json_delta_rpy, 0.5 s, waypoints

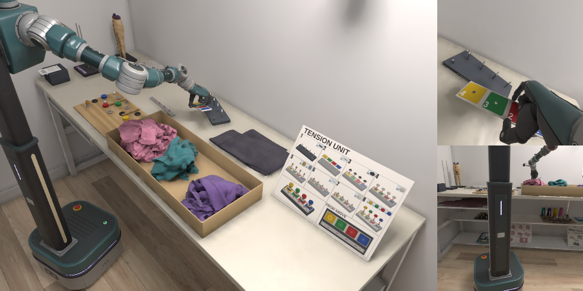R 531 -508 908, -2 -1 -100, 77 -64 -1, 27, tips 16 18 107, 16 75 108, 6 45 63, -11 43 56, -22 42 51. Base. Camera -735 -1367 1827, 68 41 -60, 51 -86 0

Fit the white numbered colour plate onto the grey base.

{"arm": {"position": {"x": -3.3, "y": 0.1, "z": 2.2}, "rotation": {"roll": 0.0, "pitch": -0.2, "yaw": 0.0}, "grip": 0.12, "thumb": {"thumb_x": 0.2, "thumb_y": 9.7, "thumb_z": -2.4}, "index": {"index_x": 1.3, "index_y": -9.8, "index_z": -3.3}, "middle": {"middle_x": 0.0, "middle_y": 0.0, "middle_z": 0.8}, "ring": {"ring_x": -0.2, "ring_y": 0.2, "ring_z": -0.1}, "little": {"little_x": 0.4, "little_y": 0.0, "little_z": -0.1}}, "base": {"forward": 24.8, "left": -2.8, "turn_left": 0.4}}
